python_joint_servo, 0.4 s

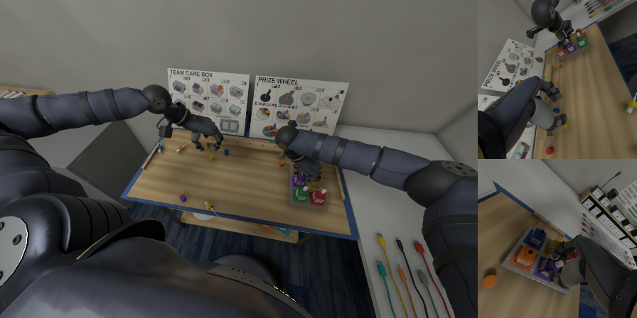R joints 80 10 -100 84 66 -111 155, 517 -73 94, 0 0 -100, 17 -98 0, 26, tips 15 26 124, 23 68 126, 6 66 125, -10 43 56, -22 42 51. L joints 107 83 -115 122 101 -47 -22, 430 279 193, 0 0 -100, -57 82 0, 34, tips 15 -22 124, 23 -71 125, 6 -71 125, -10 -40 66, -21 -40 59. Torso joints 721. Base. Head 23 53. Camera 119 29 625, 56 24 -79, 39 -92 0
right.servo_j([1.396, 0.168, -1.750, 1.468, 1.152, -1.941, 2.708])
right.gripper.move(0.026)
right.move_thumb(0.015, 0.026, 0.124)
right.move_index(0.023, 0.068, 0.126)
right.move_middle(0.006, 0.066, 0.125)
right.move_ring(-0.010, 0.043, 0.056)
right.move_little(-0.022, 0.042, 0.051)
left.servo_j([1.875, 1.442, -2.009, 2.126, 1.761, -0.820, -0.386])
left.gripper.move(0.034)
left.move_thumb(0.015, -0.022, 0.124)
left.move_index(0.023, -0.071, 0.125)
left.move_middle(0.006, -0.071, 0.125)
left.move_ring(-0.010, -0.040, 0.066)
left.move_little(-0.021, -0.040, 0.059)
torso.move(0.721)
base.move(0.000, 0.000, 0.000)
head.move(0.400, 0.918)

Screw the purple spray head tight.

right.servo_j([1.421, 0.197, -1.787, 1.547, 1.102, -1.888, 2.608])
right.gripper.move(0.029)
right.move_thumb(0.015, 0.025, 0.124)
right.move_index(0.024, 0.069, 0.126)
right.move_middle(0.006, 0.069, 0.125)
right.move_ring(-0.010, 0.041, 0.061)
right.move_little(-0.021, 0.039, 0.056)
left.servo_j([1.874, 1.442, -2.009, 2.128, 1.759, -0.820, -0.384])
left.move_ring(-0.010, -0.041, 0.065)
